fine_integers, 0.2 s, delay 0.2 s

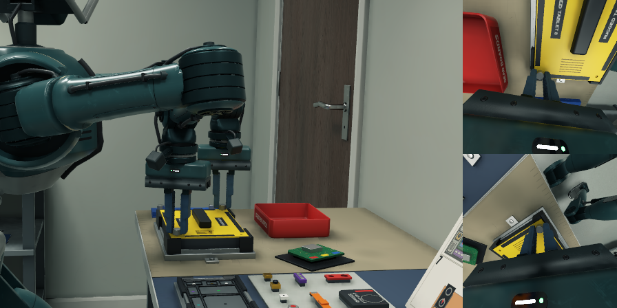R 301 -93 59, 0 0 -100, -94 35 0, 15. L 420 107 59, 0 1 -100, -99 15 0, 14. Base. Camera 160 -1318 371, 19 97 -14, 98 -19 3
30095,-9281,5870,-17833,25832,43,1453,41994,10661,5942,-20429,23806,57,1421,0,0,0

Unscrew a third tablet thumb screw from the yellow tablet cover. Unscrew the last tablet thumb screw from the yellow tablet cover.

30046,-9466,5872,-27863,14642,-38,849,41988,10667,5934,-29154,11507,-45,814,-6,-15,0
